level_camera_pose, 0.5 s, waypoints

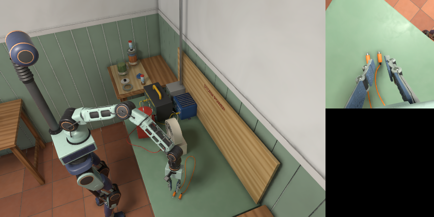R -1 1273 659, -5 98 -17, -96 1 29, 29. Base. Camera 2149, -4 69 73, 100 5 0
R500818415495598483404501529029 B500500500

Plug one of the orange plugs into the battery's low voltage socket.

R500832414493599484409500541029
